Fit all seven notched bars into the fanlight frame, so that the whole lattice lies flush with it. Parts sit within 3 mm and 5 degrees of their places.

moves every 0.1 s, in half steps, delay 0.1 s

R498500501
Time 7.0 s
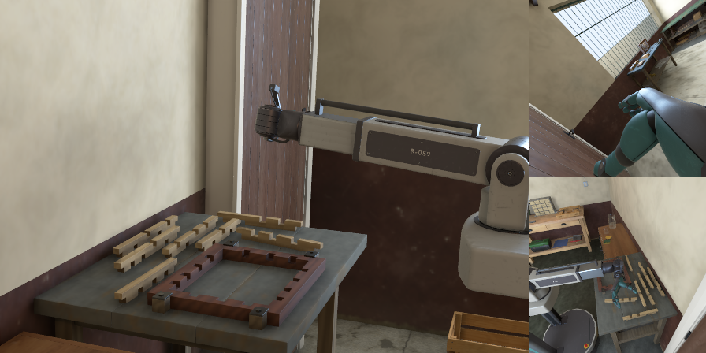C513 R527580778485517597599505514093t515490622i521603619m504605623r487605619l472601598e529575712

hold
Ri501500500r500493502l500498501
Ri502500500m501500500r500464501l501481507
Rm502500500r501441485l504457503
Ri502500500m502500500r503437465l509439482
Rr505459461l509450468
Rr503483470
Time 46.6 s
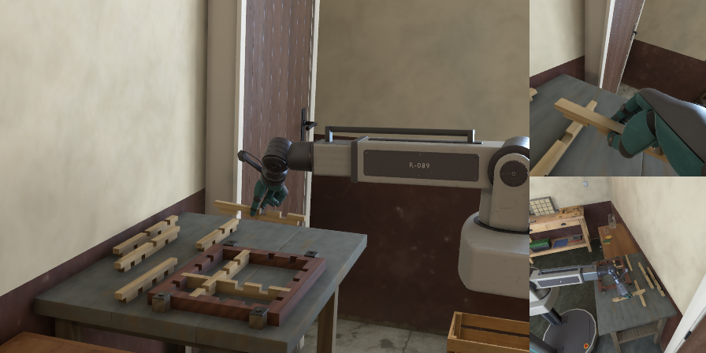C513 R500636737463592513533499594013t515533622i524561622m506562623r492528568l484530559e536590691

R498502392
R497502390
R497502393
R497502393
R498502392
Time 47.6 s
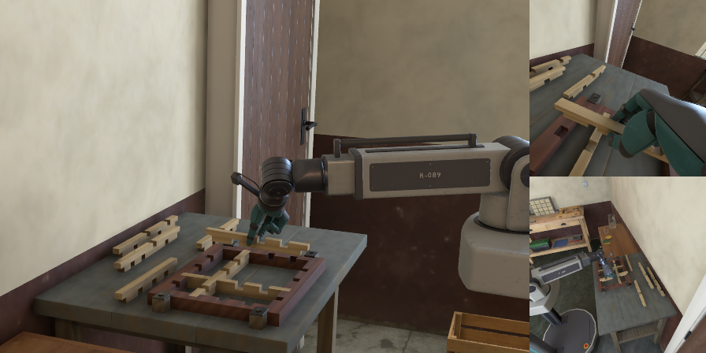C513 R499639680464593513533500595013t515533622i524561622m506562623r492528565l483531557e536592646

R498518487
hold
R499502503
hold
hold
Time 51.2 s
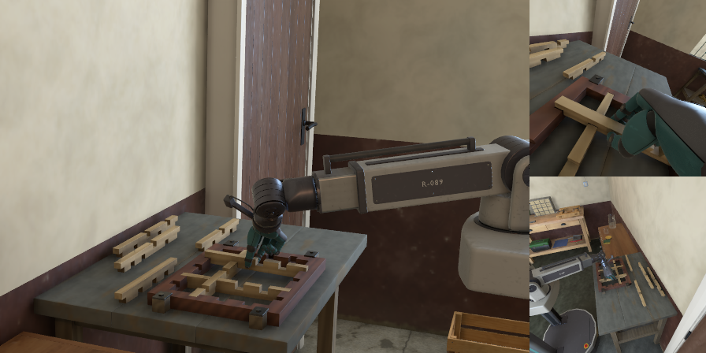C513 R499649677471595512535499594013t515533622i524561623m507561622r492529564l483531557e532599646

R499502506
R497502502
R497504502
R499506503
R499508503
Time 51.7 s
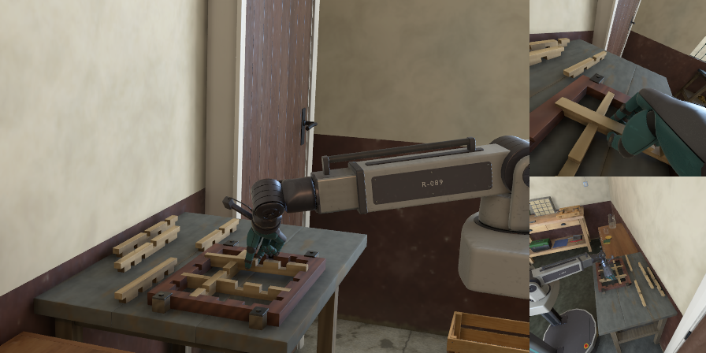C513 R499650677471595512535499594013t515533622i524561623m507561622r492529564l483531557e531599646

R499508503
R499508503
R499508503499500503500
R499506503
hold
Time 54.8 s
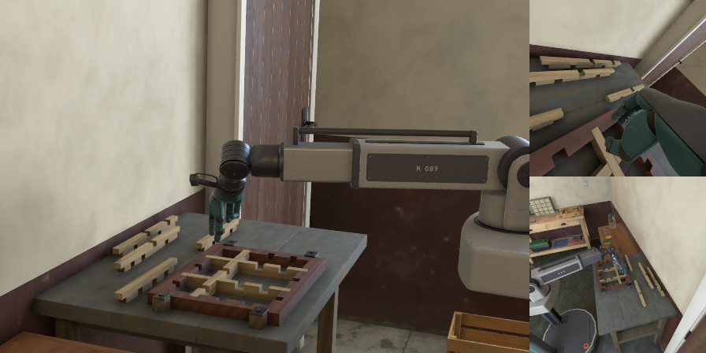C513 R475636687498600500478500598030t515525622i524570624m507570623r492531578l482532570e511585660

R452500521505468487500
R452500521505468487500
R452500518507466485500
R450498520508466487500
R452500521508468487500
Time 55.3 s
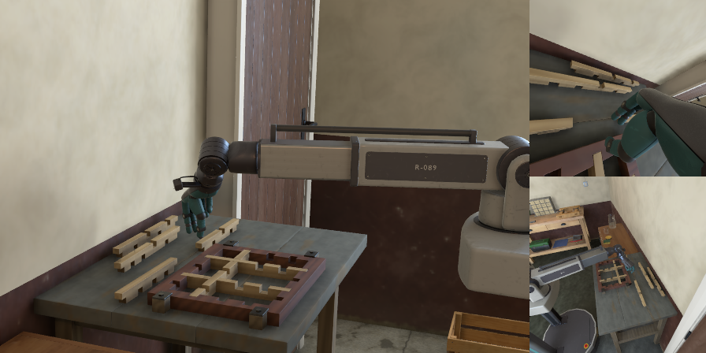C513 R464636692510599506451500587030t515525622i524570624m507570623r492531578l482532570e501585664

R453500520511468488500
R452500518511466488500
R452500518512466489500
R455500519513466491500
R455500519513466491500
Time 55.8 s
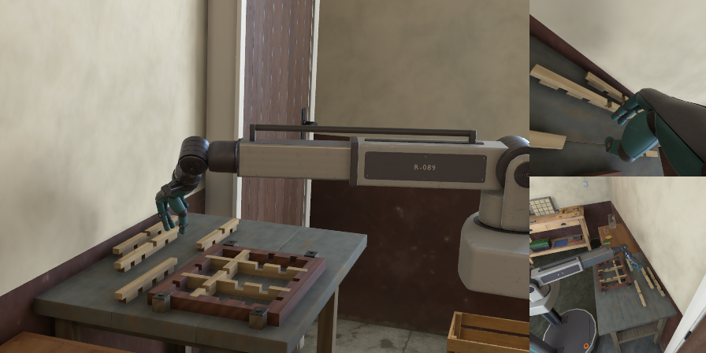C513 R450636698519596523424500565031t515525622i524570624m507570623r492531578l482532570e488586669

R454502517513468491500
R454502517514468493500
R456506518513468494500
R458514520513468494500
R465524517512474496500
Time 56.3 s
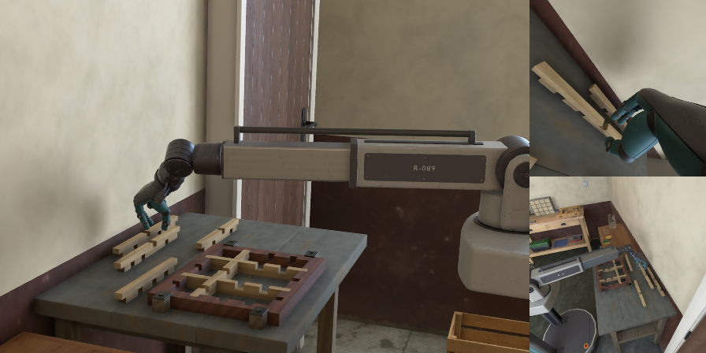C513 R437637703517590540408500539031t515525622i524570624m507570623r492531578l482532570e480589672

R478532510507482500500
R489526505503490501500
R497514502
hold
hold
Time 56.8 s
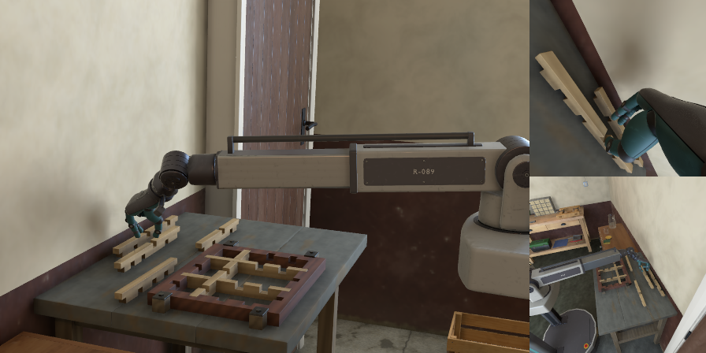C513 R434642705514588545405500531031t515525622i524570624m507570623r492531578l482532570e479594674

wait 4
R501506504
R501516504502500499500
R501528504
R501536502t500502500i500494500m499498500
R501534502t500505500i500491499m499495500
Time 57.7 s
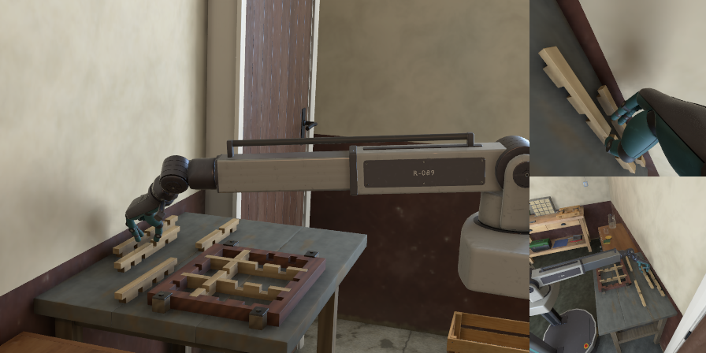C513 R434647705515588545405500531030t515525622i524570624m507570623r492531578l482532570e479599674

R501526502t500505500i500491499m500495500
R499514503t500505500i500493499m500495500
Rt500505500i500501500m500495500
R498502501499500498500i500502500m500495500
R498502501t500499500m500495500
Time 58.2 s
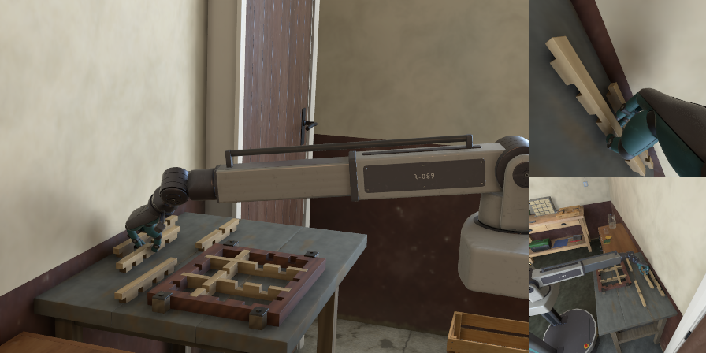C513 R434652705515588545405500531017t515531622i524562623m506563623r492531578l482532570e478602674

Rt500502500i500499500m500499500
Rt501508497i499495499m500497498r500500498l500500499
R499500503t502516495i499492499m500495497r500499496l501499496
Rt502518493i498491498m500492496
R499498503r500499496l502499496
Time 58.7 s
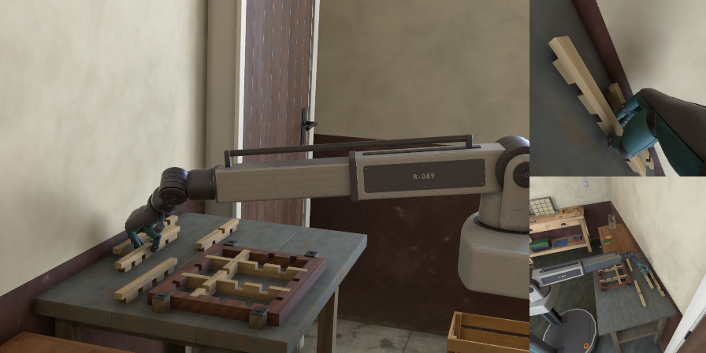C513 R433652705515588545405501531014t515532622i524561623m507561623r492531576l482532568e478602674

R501490502m499491497r500499496l502500496
R501476502i499492498r500499496l501500496
R501454502r500499496l501499496
R506440501t502517494r500499496l500499496
R533454492498500501500r500499496l500500496
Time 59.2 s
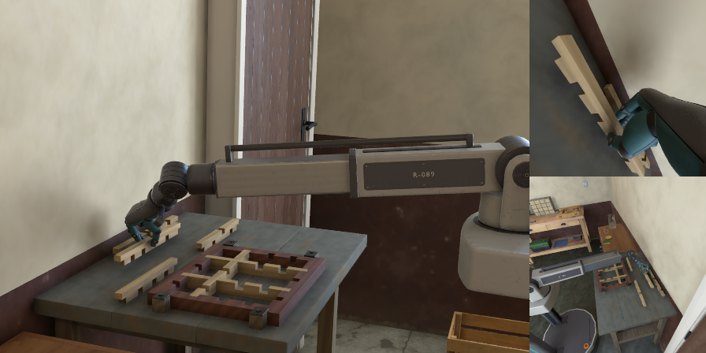C513 R433647705515588545405501531013t515532622i523560622m506561623r492529571l483531562e478598674

R556480483r500499496l500500497
R544522487r500499496l500500498
R515552497
R499552503500500500500r500500497l501500499
R499534503
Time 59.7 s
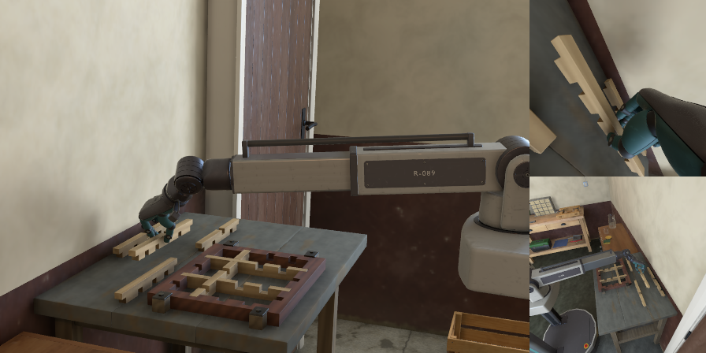C513 R442646702514588545405500531013t515532622i524560622m506561623r492528566l483531558e487597671

R501514502
hold
hold
hold
R499502503
R499504503
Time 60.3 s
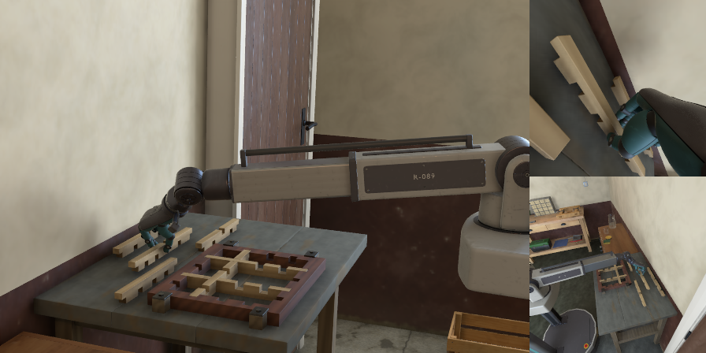C513 R442651702514588545405500530013t515532622i524560622m506561623r492528565l484531557e487601671

R501506502
R501506502
R500506500
R501498502
R499498503
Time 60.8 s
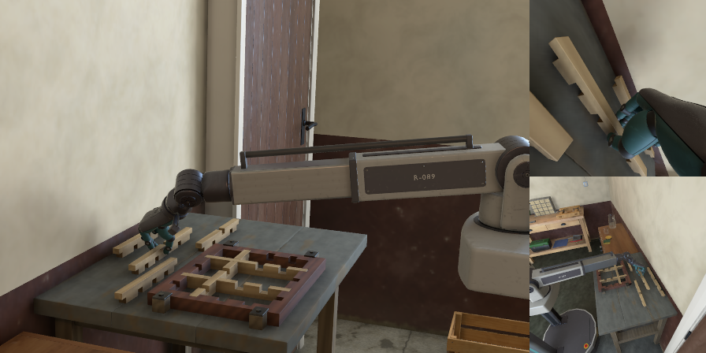C513 R442652702514588545405500530013t514532622i523560622m506561623r492528565l484531557e487602671

R499500503
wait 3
Rt501512496i499495499m500494497
R501498502t500504499i500499500m500498499
Rt500499500i500501500m500501500r500500499
Rr500500499
R498498501t500499500i500501500m500501500r499500500
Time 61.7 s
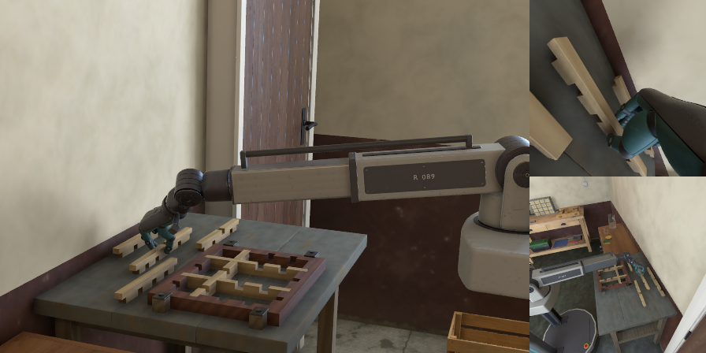C513 R442652703514588545405500530016t515531622i524561623m506562623r492528565l484531557e487602672

Ri500501500m500501500r499500500
Rt500497500i500503501m500503500r499500500
Rt500495499i500506500m500505500r500500503l499500504
Rt500496500i500505500r500501506l499500505
R501494502t501499500r500501506l499501510
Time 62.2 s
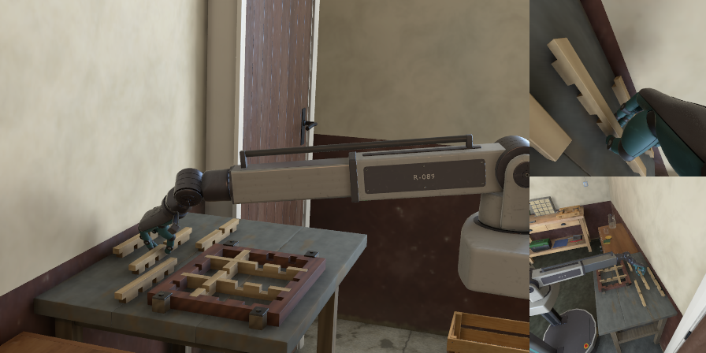C513 R442652702514588545405500530025t514526622i524567623m506566623r492528568l483530559e487602671

R501480502r499503507l500501506
R500460500r500501504
R501432497499500503500t500501500r500501503l500501502
R498424480501502509500t499500500i500501500m500501500r500501503l500501502
R494444446506502520500t500499500l500501505
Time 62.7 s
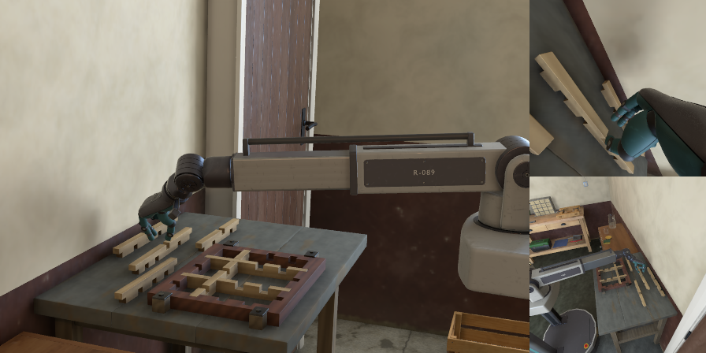C513 R442641701513589545405498531025t515527622i524568623m506567623r492530575l482532566e487594671

R490472419509502528500m500501500
R489492406510502532500
R488502401511502534500
R489510406511502534500t500501500
R490516422509500528500
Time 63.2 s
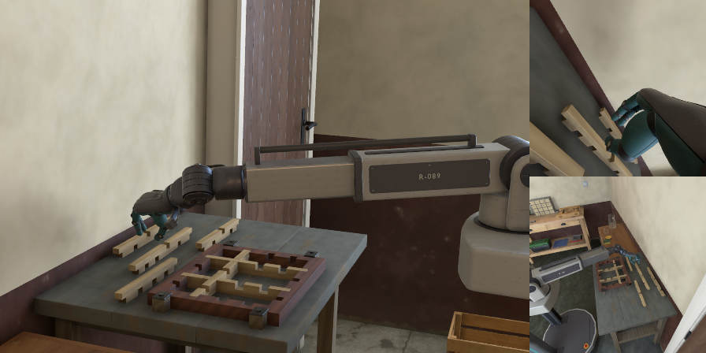C513 R438635678490584553410470531027t515526622i524568623m506568623r491531578l482532570e494595650

R495526455506500515500
R499528484502500506500
R499518498
hold
hold
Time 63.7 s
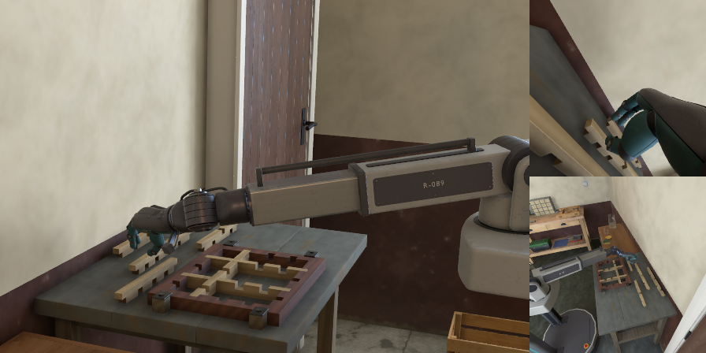C513 R437640670481581556414459530027t515527622i524568623m506568623r491531578l482532570e496605638

hold
B502495500
B505485500
B509474500
B513463500
B516454500
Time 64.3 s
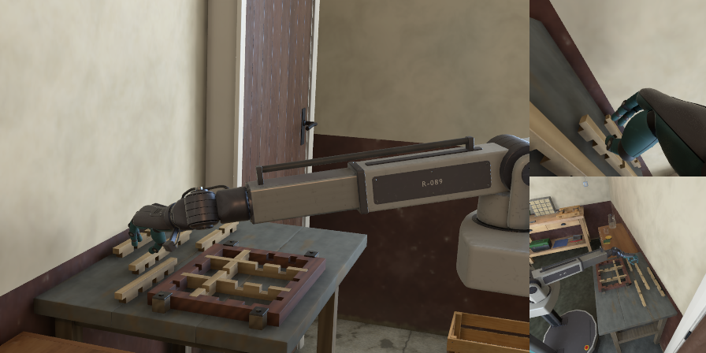C513 R437640678481581556414459530027t515527622i524568623m506568623r491531578l482532570e497605650

B519446500
B520442500
B521441500
B521442499
B520444499
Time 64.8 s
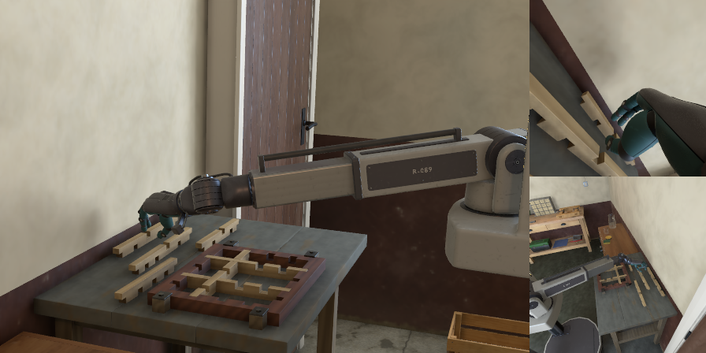C513 R438640707481581556414459530027t515527622i524568623m506568623r491531578l482532570e497605676

R500500500 B517450500
B514459500
B511469500
B507481500
hold
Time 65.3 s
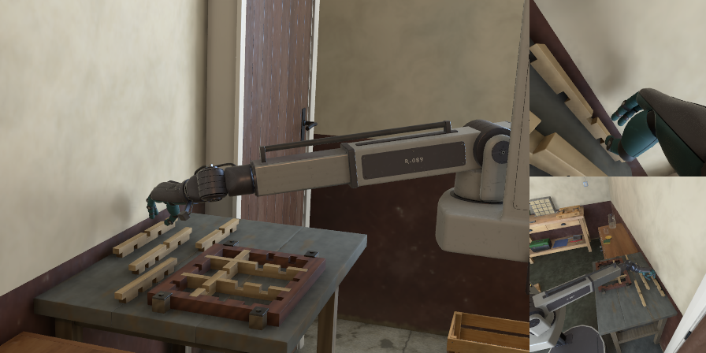C513 R438640735481581556414459530027t515527622i524568623m506568623r491531578l482532570e498605704

hold
R499500498
R488500504
R477500509
R476506507
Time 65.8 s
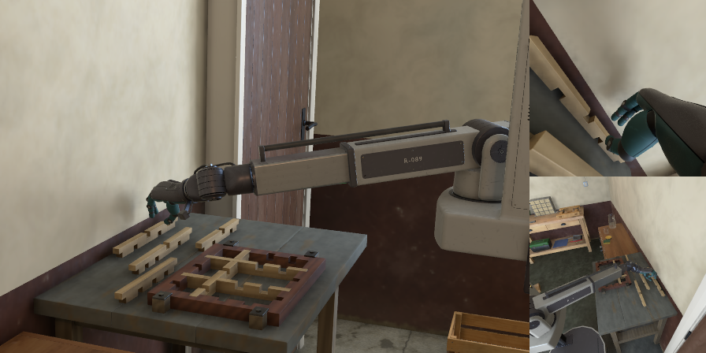C513 R436640735481581556414459530027t515527622i524568623m506568623r491531578l482532570e495605704

R480512506
hold
hold
R501500502
R498500501502500499500
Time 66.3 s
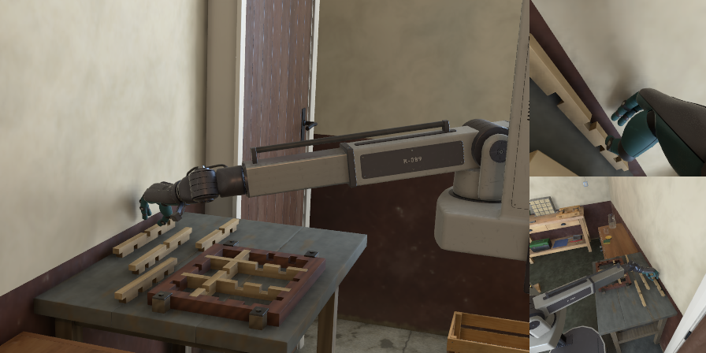C513 R433642736481581556414459530027t515527622i524568623m506568623r491531578l482532570e493606705

hold
hold
R501500502
hold
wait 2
R496506505
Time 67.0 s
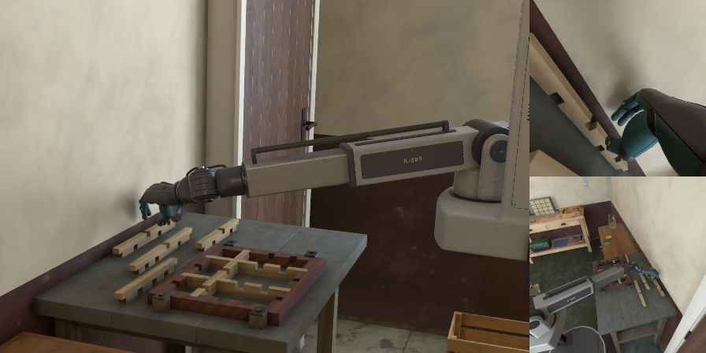C513 R433642736482580557414460530027t515527622i524568623m506568623r491531578l482532570e493607704

R491514508
R491528508499500503500
R493540507
R496536505
R498528504t500502500i500499500m500498500
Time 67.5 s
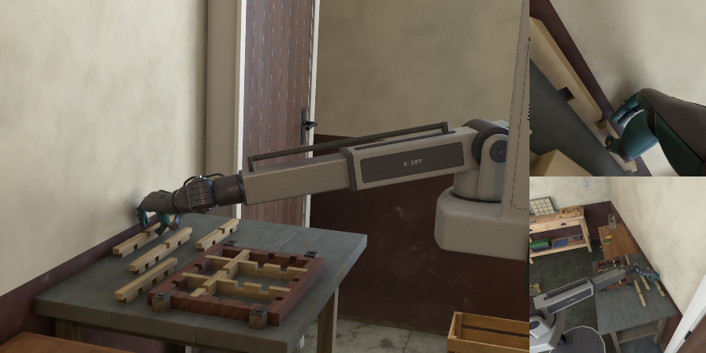C513 R431650737481580556414459530027t515527622i524568623m506568623r491531578l482532570e491614705

R499514503t500505500i500496500m500494500
R499506503t500505500
R500504500t500505500i500495500m500499500
Rt500500499i500495500
Ri500495499
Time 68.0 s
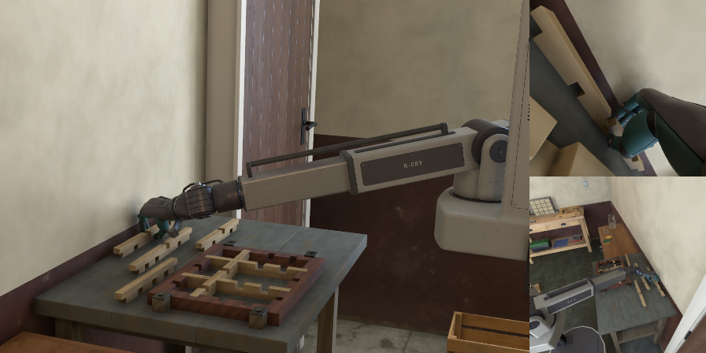C513 R431652737481580556414458530019t514531622i524564623m506566624r491531578l482532570e491616705

R499502503t501504499i500498500m500495499
Rt502512497i499497499m500492498r500499497l500500498
Rt502518495i499495499m499490497r500499496l501499496
R499496503t502517494i499493498
R499480503t501513495i499494499r500499496l502500496
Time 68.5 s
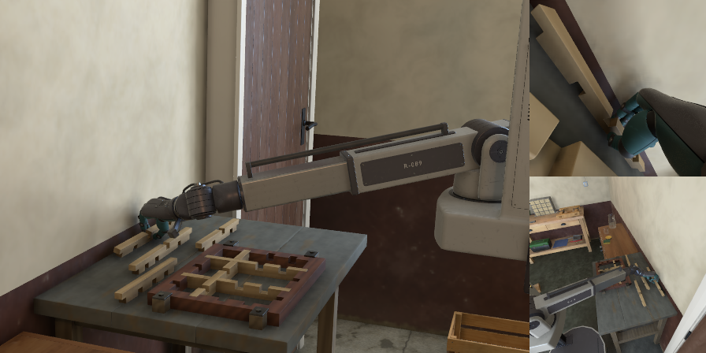C513 R431652737481580556414459530014t515533622i524562623m506562623r492531575l483531566e491616705

R501462502500498500500t501510497i499495499m500494498r500499496l501500496
R508438494500492500500i499496499r500499496
R515424487499484498500t501512496r500499496l501499496
R527438476499472498500t501515495i499495499r500499496l501500496
R538464467499460498500t501516494m500494497r500499496
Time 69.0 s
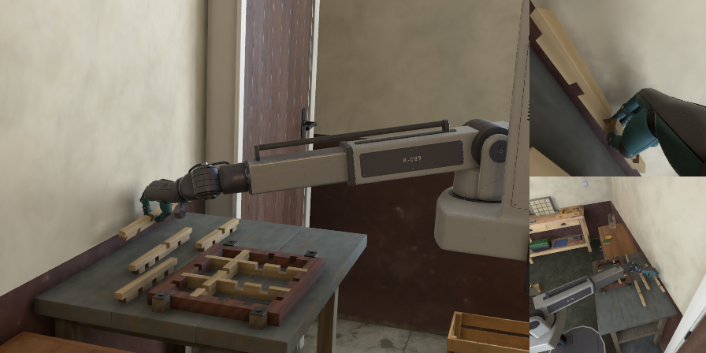C513 R434637734475581553411460519014t515533622i523561623m506562623r492529570l484531560e498602707

R543484460499456496500t501517494i499494499m500493497r500499496l500500497
R543494463499456496500r500500496
R543498463498454497500r500500496
R542500462498454497500
R542502462499456496500
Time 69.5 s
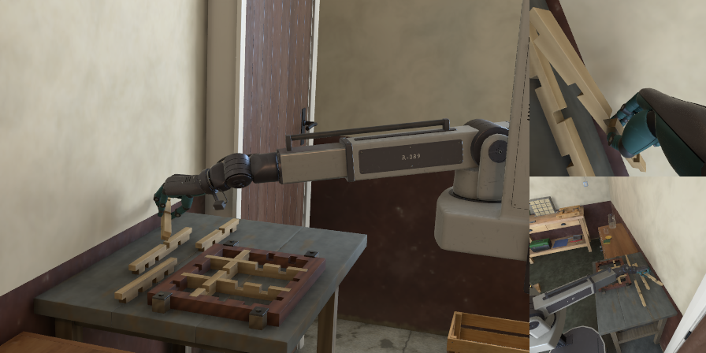C513 R444635723459582541409463484013t515533622i523561623m506562623r492528566l483531557e513599711

R541502464499456496500
R539500466499456496500r500500497
R538500464499454498500
R539500461501454497500
R539500461499456496500
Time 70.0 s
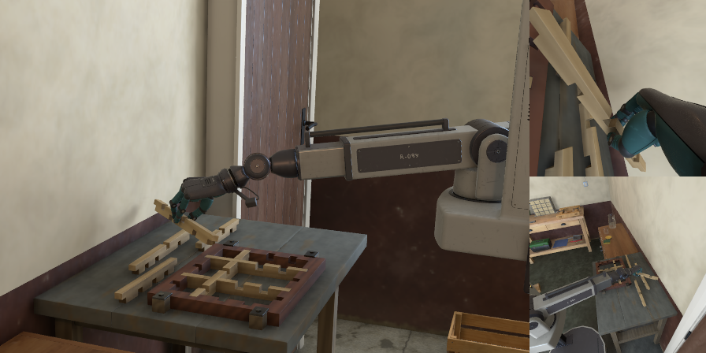C513 R456635711448583521424466445013t515533622i523561623m506562623r492528564l483531556e526597719

R539502461499454496500
R537500462501454497500
R538500464501454497500
R540500463499452496500
R537500462499454496500
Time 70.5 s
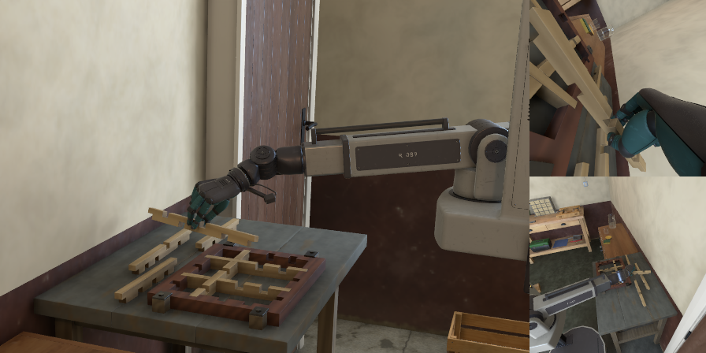C513 R466635699446584499453469418013t515533622i523561623m506562623r492528564l483531556e529596723

R537502462501454497500
R539502461502454496500
R539500461502454496500
R537500462502454496500t500516493
R537500462503454498500
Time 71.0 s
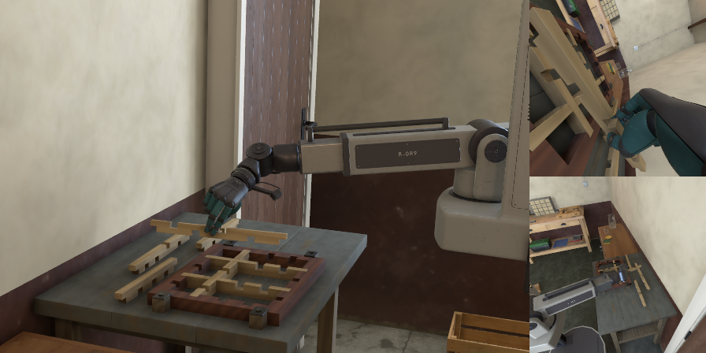C513 R477635687452585480490472404013t515533622i523561623m506562623r492528564l483531556e525595723

R537502462503454498500
R536502461503454498500
R536502461503454498500
R537502462503454498500
R536500461502454499500
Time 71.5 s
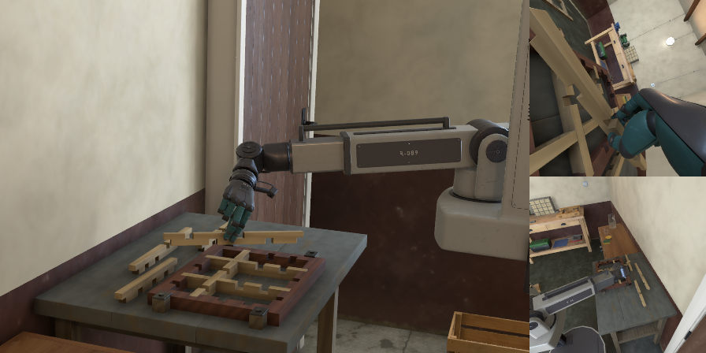C513 R488635675464586465531476408013t514533622i523561622m507562623r492528564l483531556e519594718

R536500461502454499500
R536500461503454498500
R536500461503456498500
R536500461503456501500
R535500459503454501500
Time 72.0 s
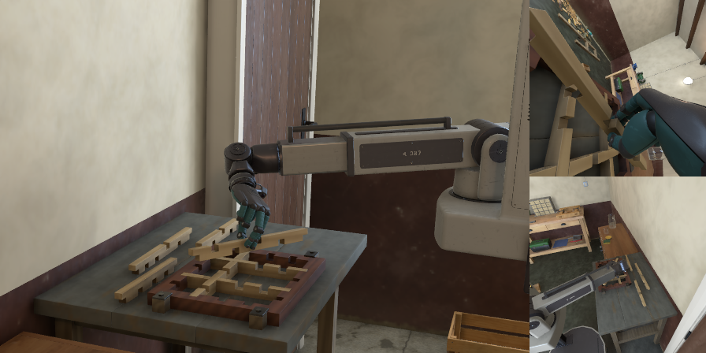C513 R498635663480587455566478428013t514533622i523561622m507562623r492528564l483531556e512593706

R535502459503454501500
R536504461503454501500
R536508461503456501500
R533514463503458501500
R522520472503470501500
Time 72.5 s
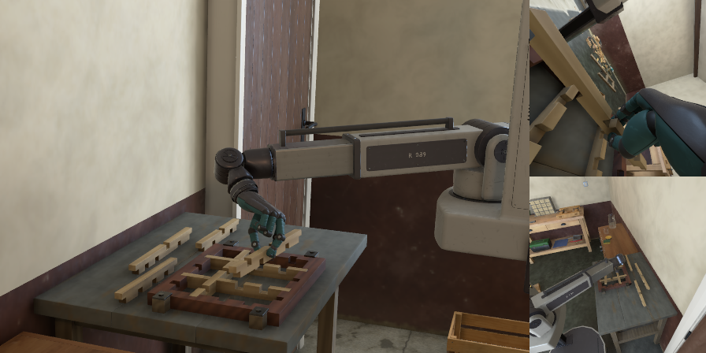C513 R508637652497588453590481460013t514533622i523561622m507562623r492528564l483531556e507594689

R513522484502482499500
R505514494499490498500
hold
R501500502500500500500
hold
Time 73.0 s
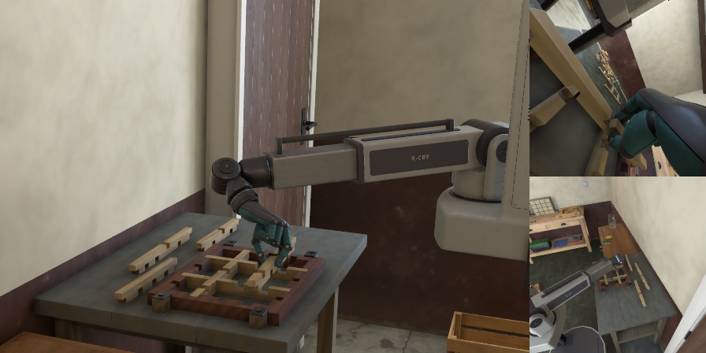C513 R510640649502588453593481469013t514533621i523561622m507562623r492528564l483531556e506596684

R499498503t502516494i500496499
hold
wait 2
R497514499502504503500
R497528495505506507500
R498524497503504505500
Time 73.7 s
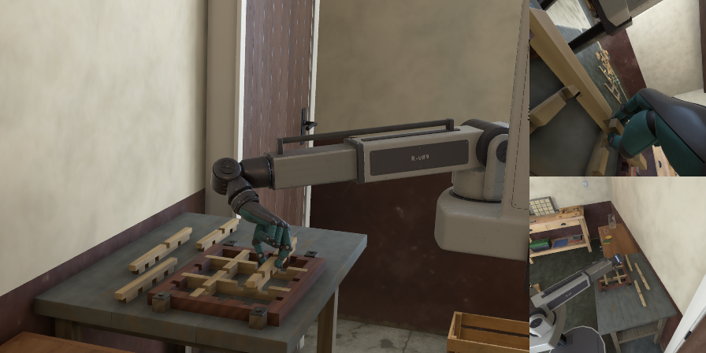C513 R510642649499589454593483466013t514533622i523561623m507562623r492528564l483531556e508598684

R497512499
R499512503
R499514503
R499516503
R499516503
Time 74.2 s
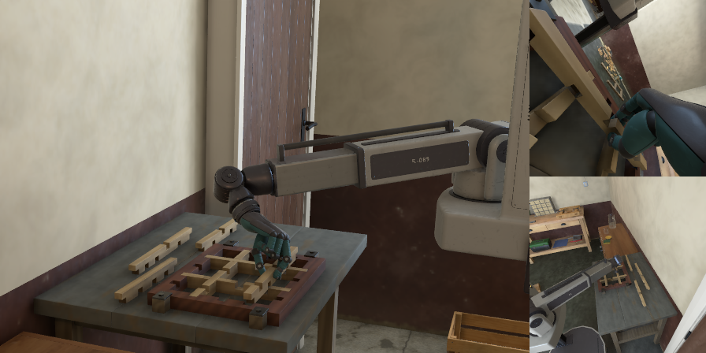C513 R510647648497589455593485465013t514533622i523561623m507562623r492528564l483531556e508601683

R499512503
R498508501
hold
R499500503
hold
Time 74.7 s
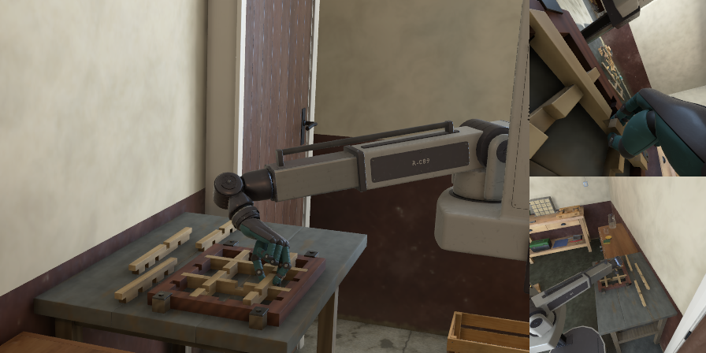C513 R510650648497589455593485465013t514533622i523561623m507562623r492528564l483531556e508603683

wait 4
R499500503
R499504503
R499508503
R499508503501500502500
R499508503
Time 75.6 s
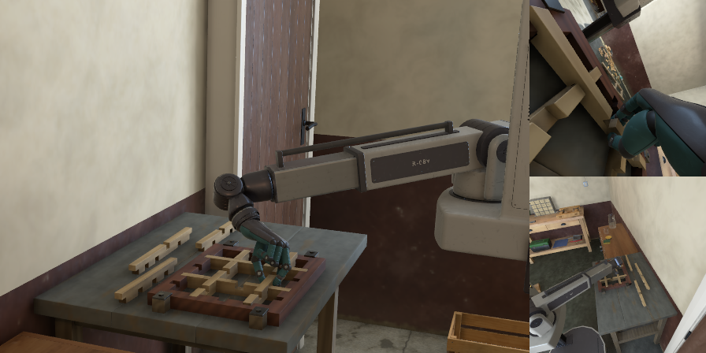C513 R510651648497589455593485465013t514533622i523561623m507562623r492528564l483531556e508604683

R499508503
R499506503
hold
hold
hold
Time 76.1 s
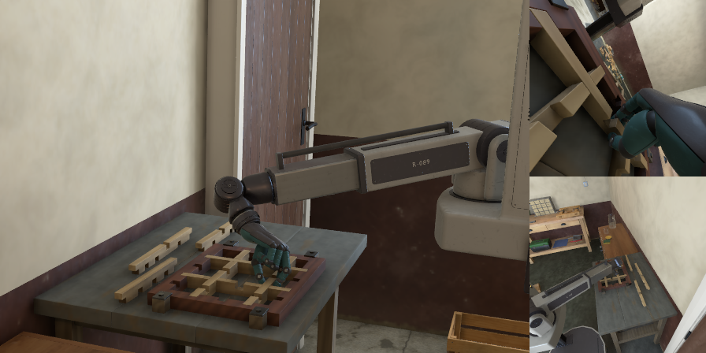C513 R510653648497590456593486465015t514532622i524562623m506563623r492528564l483531556e508605683

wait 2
Rt502508498i500498500m499496499r500500499
Rt501500500i500501500m500499500r500499500l499500500
Rt500499500m500501500r499500500l499500500
Ri500501500r500500499l501500500
Rt500499499i500501500m500501499r500501500l501500500
Ri500501500m500501499
Rt500496500i500504500m500505500
Ri500504500m500504500
R498490501i500504500m500502500r500500503l500500503
R498472501t501499500r500499505l500500505
